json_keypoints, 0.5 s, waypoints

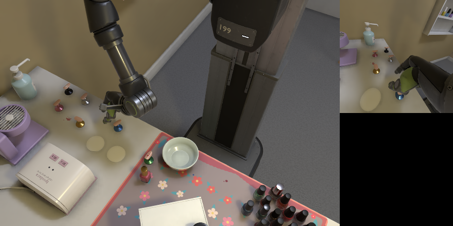R 369 -286 71, 40 -33 -86, -71 -70 -6, 18, tips 16 27 113, 18 72 113, 7 50 71, -12 46 63, -26 44 58. Camera 754 191 876, -50 -31 -81, -52 85 0
{"arm": {"points": [321.0, -245.8, 173.4, 382.0, -272.2, 71.7, 355.1, -298.9, 69.6], "thumb": [16.4, 26.6, 113.0], "index": [18.0, 71.9, 113.2], "middle": [6.6, 49.7, 70.6], "ring": [-11.9, 46.3, 63.5], "little": [-26.2, 44.0, 57.7]}}

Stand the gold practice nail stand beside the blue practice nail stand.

{"arm": {"points": [372.3, -256.7, 164.5, 416.7, -327.5, 76.3, 379.6, -335.0, 71.9], "thumb": [16.4, 26.4, 113.1], "index": [17.6, 74.1, 113.2], "middle": [6.6, 49.7, 70.7], "ring": [-11.9, 46.3, 63.6], "little": [-26.1, 43.9, 57.4]}}
